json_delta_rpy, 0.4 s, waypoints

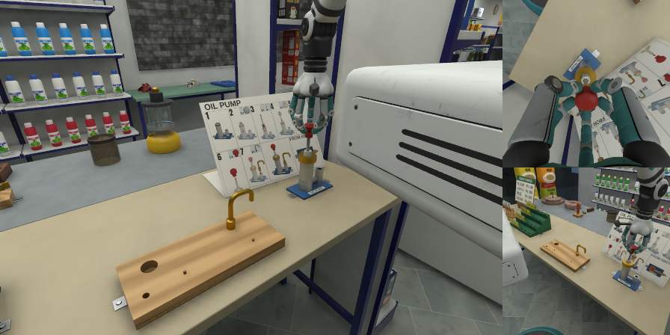R 615 -44 209, 0 1 -100, 100 9 0, 36, tips 0 -24 146, 23 -7 147, 15 22 146, -16 22 147, -24 -8 146. Camera -13 351 420, 86 -30 -42, -33 -94 -1

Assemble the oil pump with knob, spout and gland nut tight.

{"arm": {"position": {"x": 0.7, "y": 0.0, "z": -1.1}, "rotation": {"roll": -0.6, "pitch": 0.2, "yaw": -0.5}, "grip": 0.34, "thumb": {"thumb_x": 0.0, "thumb_y": -11.0, "thumb_z": 0.6}, "index": {"index_x": 9.3, "index_y": -4.0, "index_z": 0.1}, "middle": {"middle_x": 4.7, "middle_y": 6.4, "middle_z": 0.4}, "ring": {"ring_x": -4.8, "ring_y": 6.4, "ring_z": 0.2}, "little": {"little_x": -9.4, "little_y": -3.1, "little_z": 0.5}}}
